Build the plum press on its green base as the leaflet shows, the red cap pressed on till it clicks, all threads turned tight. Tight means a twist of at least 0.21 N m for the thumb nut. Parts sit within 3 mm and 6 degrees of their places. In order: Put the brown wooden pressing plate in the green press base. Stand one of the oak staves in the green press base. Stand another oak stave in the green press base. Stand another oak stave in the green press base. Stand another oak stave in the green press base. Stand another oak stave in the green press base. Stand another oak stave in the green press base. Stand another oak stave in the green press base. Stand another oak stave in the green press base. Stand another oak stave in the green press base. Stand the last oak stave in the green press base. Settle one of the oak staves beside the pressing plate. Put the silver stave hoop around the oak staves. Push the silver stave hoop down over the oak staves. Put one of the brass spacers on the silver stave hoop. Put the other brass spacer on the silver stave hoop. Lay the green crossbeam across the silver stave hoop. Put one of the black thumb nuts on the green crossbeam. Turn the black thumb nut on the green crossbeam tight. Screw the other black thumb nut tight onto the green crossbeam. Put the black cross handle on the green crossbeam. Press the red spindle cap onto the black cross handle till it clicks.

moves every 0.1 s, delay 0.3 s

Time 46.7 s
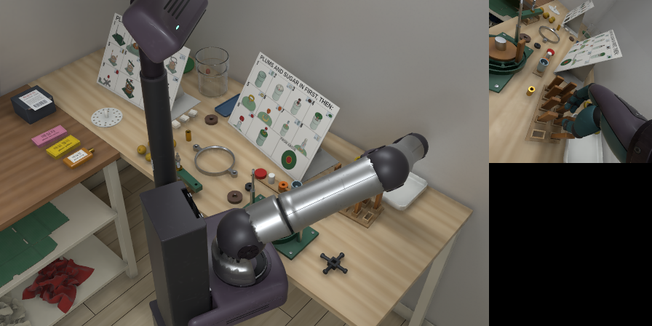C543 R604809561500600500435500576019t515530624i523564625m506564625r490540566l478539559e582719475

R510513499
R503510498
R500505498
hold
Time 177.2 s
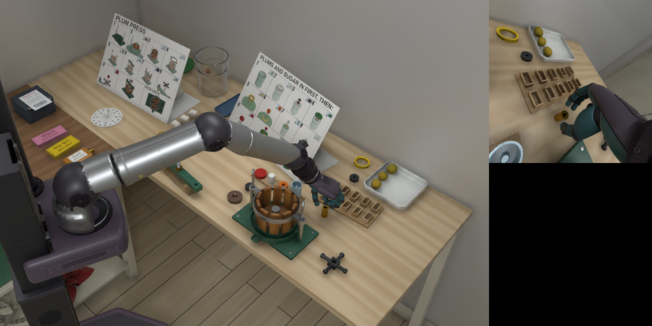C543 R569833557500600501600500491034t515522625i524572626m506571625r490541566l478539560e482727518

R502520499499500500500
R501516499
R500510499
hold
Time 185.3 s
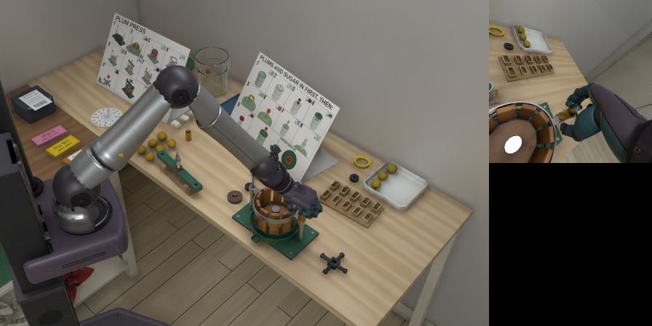C543 R547810528503600504600497491035t515522624i523572625m506571625r490541564l478540558e463689511

R484455517500493501500l500499501
R473466532500489501500
R465478544500486501500
R459492553500485500500e482488516
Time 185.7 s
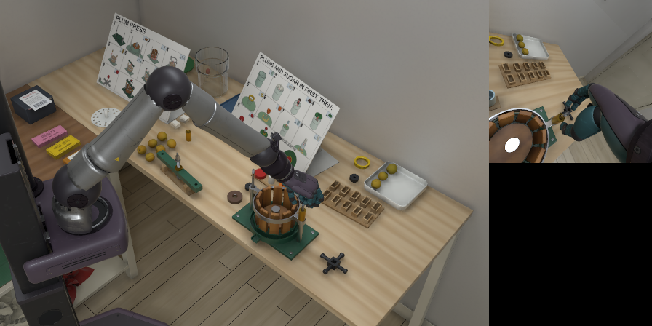C543 R546797529503600504600497492034t515522624i523571625m506571625r490540566l479540559e458682500

R456500557500484500500e484492524
R455506557499483500500e486495527
R454509557499483500500e488498527
R455510557500483500500e490500527
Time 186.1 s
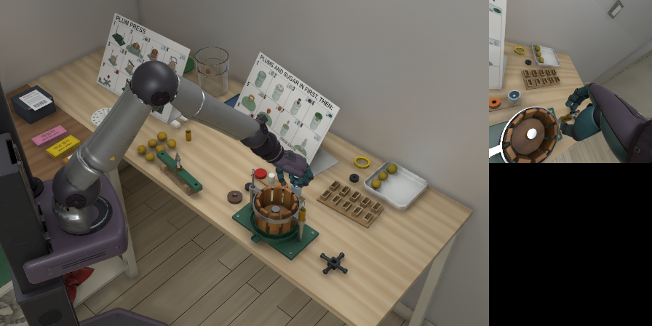C543 R536790542502600504600498507034t515523624i523571625m506571625r490540566l479539560e452677502

R455511557500483500500e491502527
R455512556500483501500e493504527
R455512556500483501500e494505526
R455512556500483500500
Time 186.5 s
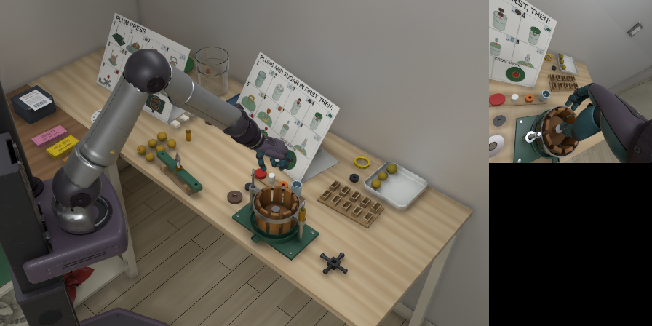C543 R522793560502600504597497525034t515523624i523571625m506571625r490540566l479539560e449677511

R455512556500483500500
R455512557500483500500
R455511557500483500500
R455511557500483500500
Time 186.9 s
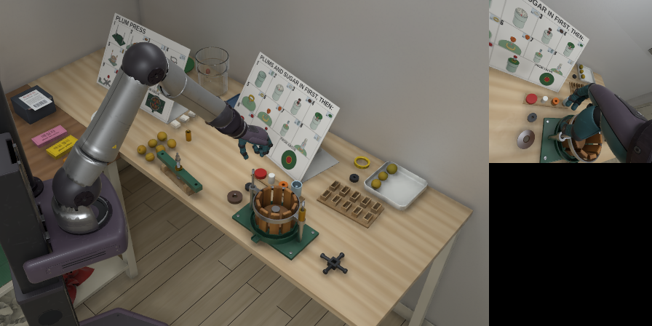C543 R509796576501600503592498540034t515523624i523571625m506571625r490540566l479539560e447678517

R455511556500483500500
R455511556500483500500
R456511556500483500500
R456511556500483500500
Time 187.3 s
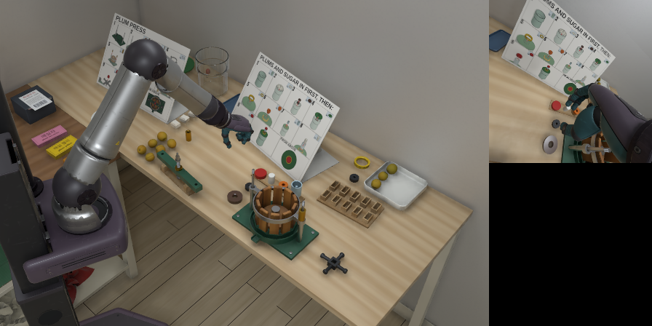C543 R494801597500600503581498558034t515523624i523571625m506571625r490540566l479539560e446682527

R456511556500483500500
R455512556500483500500
R455513556500484500500
R456516555500484499500
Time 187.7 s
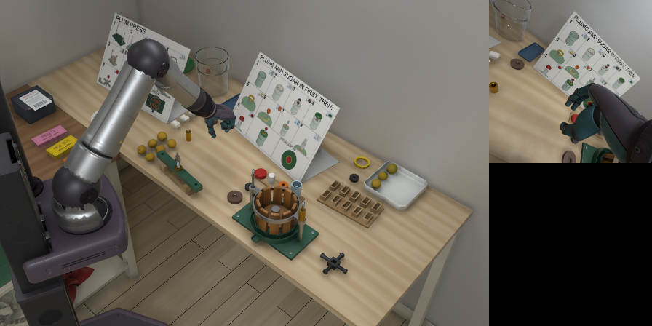C543 R480804614500600502569499572034t515523624i523571625m506571625r490540566l479539560e447688535

R457519554500483499500
R458526552500483500500
R461533549500484500500e500545534
R468544541500486500500e498550535
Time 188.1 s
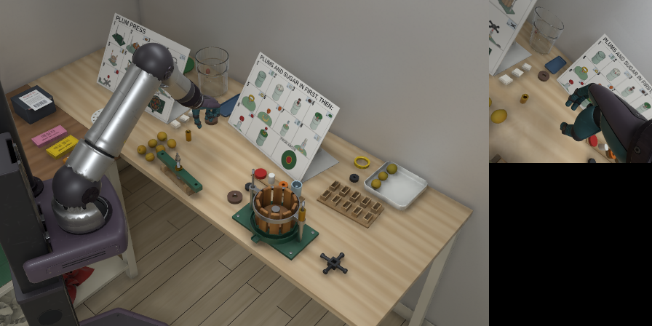C543 R466809632500600501555499583034t515523624i523571625m506571625r490540566l479539560e447697545

R475551531500488499500e495550533
R484547519501492500500e495541525
R492537509501495500500
R497522502
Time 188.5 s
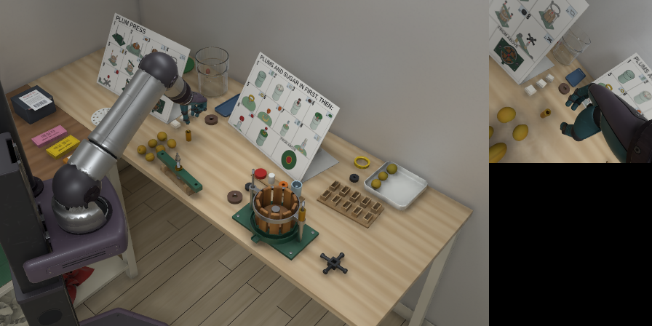C543 R454820647500600500540500592034t515523624i523571625m506571625r490540566l479539560e448712555

hold
hold
hold
hold
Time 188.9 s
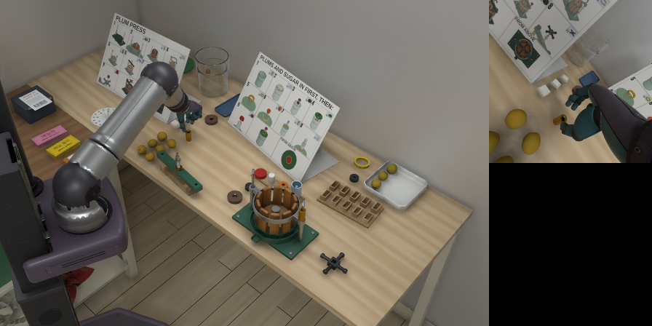C543 R452832651500600500535500594034t515523624i523571625m506571625r490540566l479539560e447719559

hold
R501501497
R502504495500500499500
R502511495
R500518496
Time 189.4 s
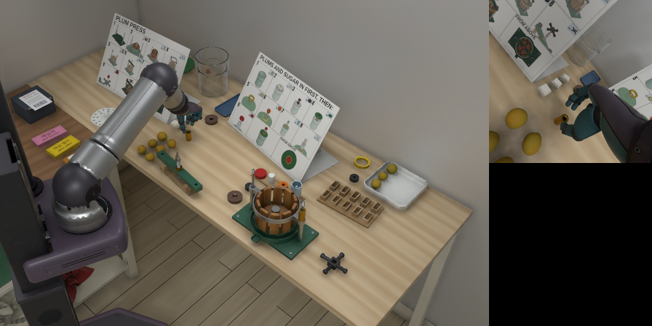C543 R451832651500600501535499594034t515523624i523571625m506571625r490540566l479539560e446719559

R499519498
R499516499500500500500
R500509499
hold
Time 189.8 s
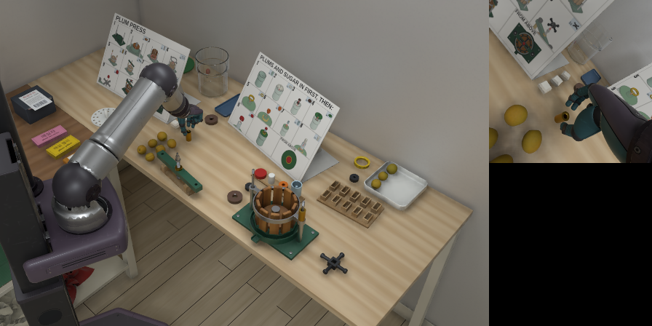C543 R452836650500600500535500594034t515523624i523571625m506571625r490540566l479539560e445722561

hold
hold
Rt500505500i500496500m500496500
hold
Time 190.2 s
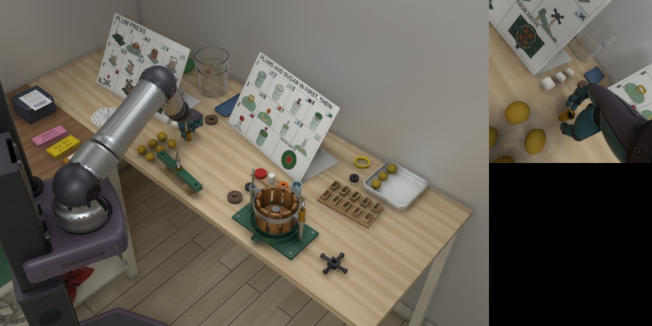C543 R452840650500600500535500594034t515523624i523571625m506571625r490540566l479539560e445723562

Rt500505500i500496500m501496500
Rt500505500i500496500m501496500
Rt500504500i500496500m500496500
Rt500504500i500496500m500496500
Rt500504500i500496500m500496500
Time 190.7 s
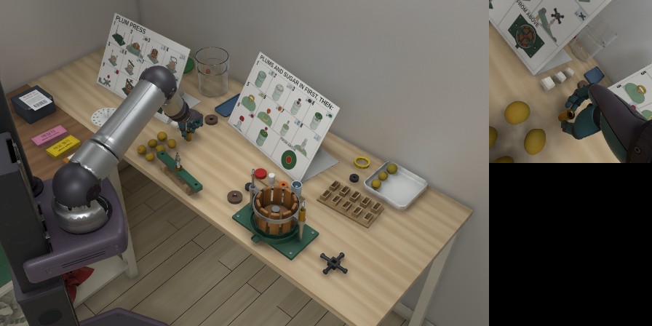C543 R452840650500600500535500594025t515528624i523567625m506567625r490540566l479539560e445723562

Rt500505500i500496500m500496500
Rt499500500i500496500m500495500
Ri500495500m500501500
Rt500508498i500498499m500498499l500500499
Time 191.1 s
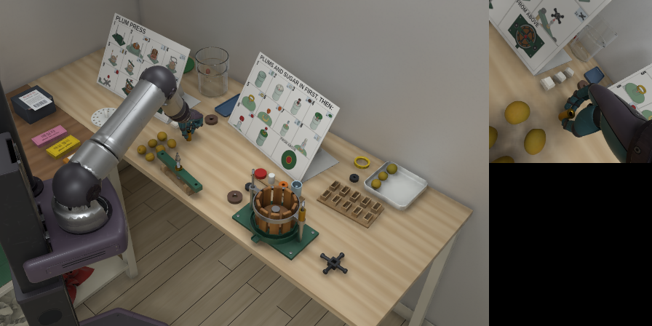C543 R452840650500600500535500594017t515531625i524563625m506563625r490540566l479539560e445723562

Rt501516495i499497498m500496497r500500497l501500498
Rt502519494i499496498m499493497l501500497
Rt502513496m499494498r500500497
R500496498t502511497r500500497l501500497
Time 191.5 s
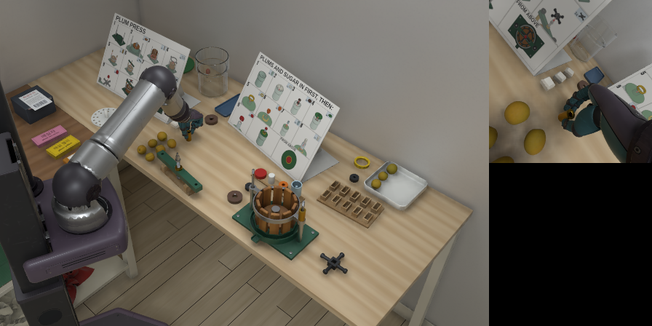C543 R452840650500600500535500594015t515532625i524560625m507562625r490540566l479539559e445723562

R501482497500501500500r500500497
R503465493500503500500t501511497r500500497l501501497
R510452482500508500500
R518449469500512500500t501512496i499493498m500494497r500500497l500500498
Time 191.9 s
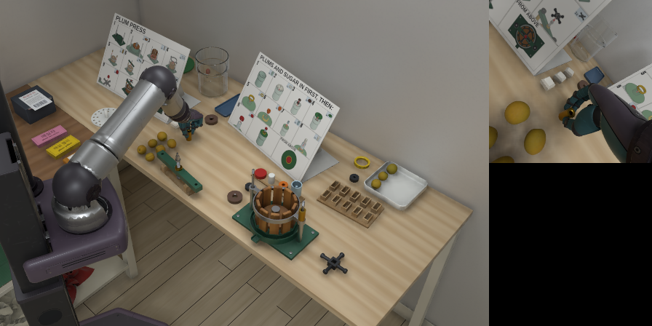C543 R452839650500600500535500594013t516534624i524562625m506562625r490540562l479539556e445723562

R526455456500515500500t501514496i498492498m500493497l500500498e496449474
R532462448500517500500t501516495m500492497r500501498
R535468443500518500500t501516494i498491497m500492497l500501499
R536471441500519500500r499501499
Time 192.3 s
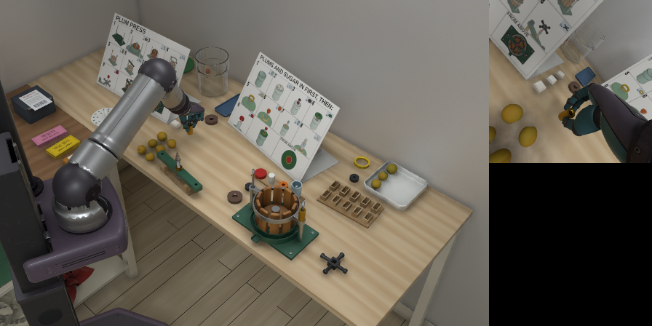C543 R456826645500600500542499591013t516534624i524561625m506561625r491540559l479539553e445709555

R537473440499519500500r499501499
R537474440499519500500
R537474440499519500500r500501499l500501499
R537474440500519500500
